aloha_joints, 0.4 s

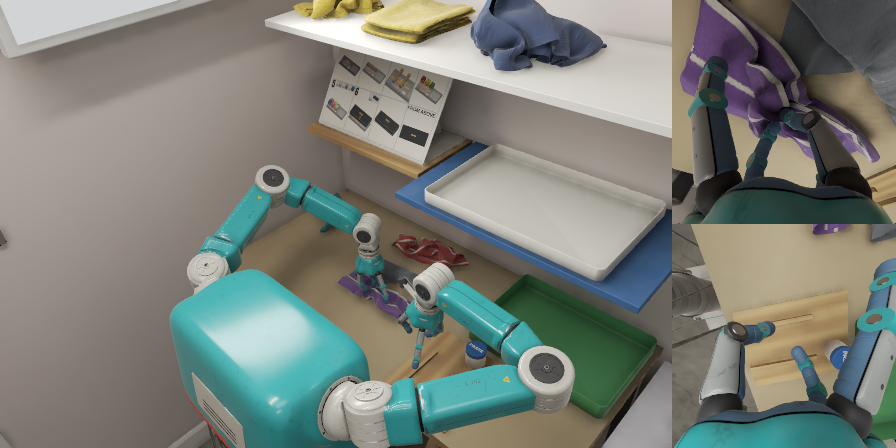R joints 88 62 -61 129 -82 79 -37, 369 -127 140, 9 26 -96, 58 -80 -16, 30, tips 0 -22 123, 96 0 108, 0 22 124, -96 0 109. L joints 104 48 -103 96 -76 65 54, 489 159 25, 0 0 -100, 99 -17 0, 0, tips 0 3 123, 76 0 122, 0 -10 123, -75 0 122. Torso joints 304. Base. Camera -340 -722 1153, 51 62 -59, 73 -68 -8
[1.818, 0.831, -1.802, 1.681, -1.321, 1.133, 0.945, 0.00, 0.000, 0.003, 0.123, 0.076, 0.000, 0.122, 0.000, -0.010, 0.123, -0.075, 0.000, 0.122, 1.534, 1.083, -1.068, 2.259, -1.435, 1.378, -0.649, 0.24, 0.000, -0.022, 0.123, 0.096, 0.000, 0.108, 0.000, 0.022, 0.124, -0.096, 0.000, 0.109, 0.304, 0.000, 0.000, 0.000]

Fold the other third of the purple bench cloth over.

[1.815, 0.858, -1.805, 1.697, -1.324, 1.134, 0.932, 0.00, 0.000, -0.013, 0.112, 0.076, 0.000, 0.122, 0.000, 0.016, 0.106, -0.076, 0.000, 0.122, 1.534, 1.083, -1.068, 2.259, -1.436, 1.378, -0.649, 0.24, 0.000, -0.022, 0.123, 0.096, 0.000, 0.108, 0.000, 0.022, 0.124, -0.096, 0.000, 0.109, 0.304, 0.000, 0.000, 0.000]
